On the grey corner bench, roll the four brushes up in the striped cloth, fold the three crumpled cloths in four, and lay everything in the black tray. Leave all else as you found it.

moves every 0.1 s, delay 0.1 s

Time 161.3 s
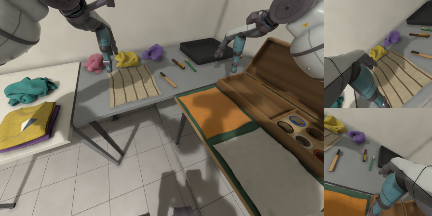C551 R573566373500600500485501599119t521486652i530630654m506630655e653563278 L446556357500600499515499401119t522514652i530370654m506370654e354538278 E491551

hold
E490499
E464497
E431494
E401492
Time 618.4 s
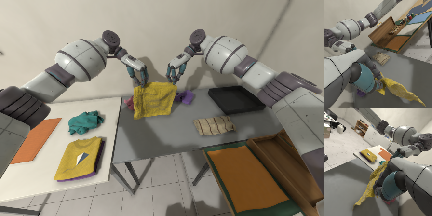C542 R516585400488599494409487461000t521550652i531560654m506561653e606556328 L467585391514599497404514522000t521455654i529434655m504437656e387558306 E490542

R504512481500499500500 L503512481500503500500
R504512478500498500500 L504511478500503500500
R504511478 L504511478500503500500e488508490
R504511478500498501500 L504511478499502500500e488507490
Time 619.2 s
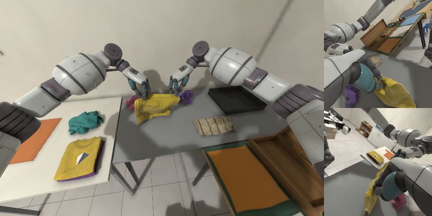C542 R519595384488599494410487457000t521550652i531560654m506561653e618562320 L469595375513599496406514530000t521455654i529434655m504437655e379566299 E490542

R503514483500499500500e512503491 L502514483
R503514483 L503513484499501499500
R503512484500499500500 L503513483
R503514484 L503514483500501500500
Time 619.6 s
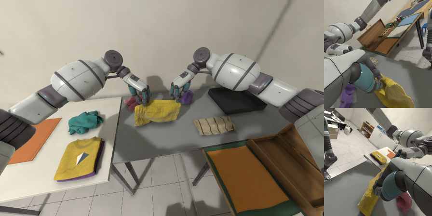C542 R520600376488599495411487456000t521550652i531560654m506561653e624564315 L471600368513599496406514531000t521455654i529434655m504437655e375570295 E490542

R503515484499499500500 L503514484
R503514484 L503514484500501500500e493506492
R503514484 L503514484e493505492
R503514484500499500500 L502514484
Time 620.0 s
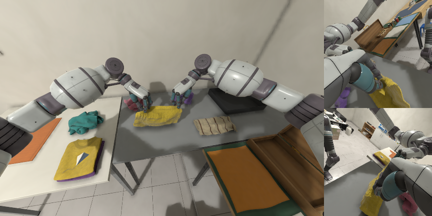C542 R522606369488599494412487455000t521550652i531560654m506561653e628567311 L472606361513599496406514532000t521455654i529434655m504437655e372573291 E490542

R503514483 L503515484499501500500
R503514483 L503514483
R503514484499499500500 L503514484
R503514484e509501491 L503514484
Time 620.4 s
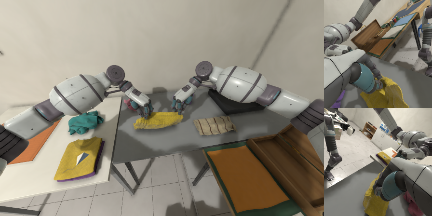C542 R523612362488599494412487454000t521550652i531560654m506561653e632569307 L473612354513599495407514533000t521455654i529434655m504437655e370577288 E490542

R502514484 L503514484
R503513484 L503514484500501499500
R503514484 L503514483
R503515484 L502514484e493504491
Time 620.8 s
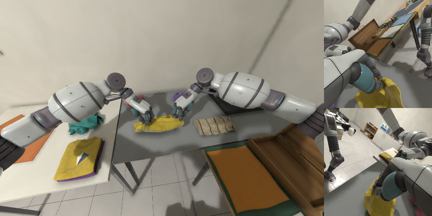C542 R524618356488599493412487454000t521550652i531560654m506561653e636570303 L475618347513599495407514534000t521455654i529434655m504437655e367580284 E490542

R503514484 L502514484
R503514484 L503514484
R503514484 L503515484
R502513486 L503512486
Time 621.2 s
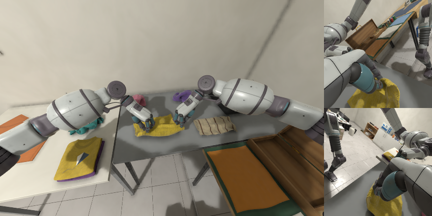C542 R525625348488599493412487454000t521550652i531560654m506561653e640572298 L476625339514599495407514534000t521455654i529434655m504437655e364584279 E490542

R503511488 L502510488
R502508491 L502508491
R501505494 L501506494
R500503497
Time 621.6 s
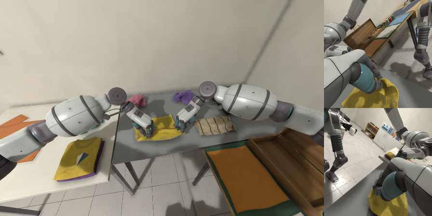C542 R526629343488599493412487454000t521550652i531560654m506561653e641572296 L477629335514599495407514534000t521455654i529434655m504437655e363585277 E490542

L500501499
hold
L500500500
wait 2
R499499504 L499499503500499500500
R498498508501499501500e496497506 L498499506
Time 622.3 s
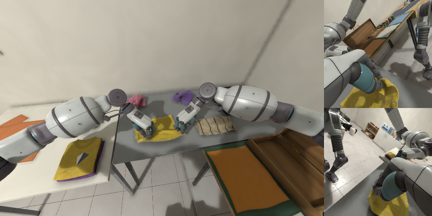C542 R526630342488599493412486454000t521550652i531560654m506561653e642573295 L477630334514599495407515534000t521455654i529434655m504437655e363586276 E490542

R496497513501498501500 L496498509500498501500
R494496516500498500500 L495498511
R493496518500498500500 L495498512500498500500
R494497518500498500500 L495499512500498500500
